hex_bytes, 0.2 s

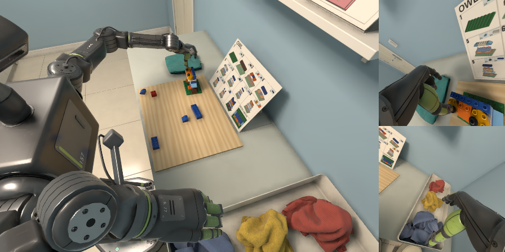R -23 406 83, 0 100 0, 99 0 16, 96, tips 15 -12 123, 21 106 124, 4 106 125, -13 107 122, -28 104 102. L -9 664 959, 10 99 13, -56 17 -81, 49, tips 15 -4 124, 15 -91 125, 7 -44 74, -10 -40 66, -21 -39 60. Base. Camera 820, -2 80 60, 100 3 0

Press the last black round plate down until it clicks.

8008008008008008000008008008008008008008008008008008008008008008008048077EC8008008007AB800800800800800800800800800800800800800800800800800800
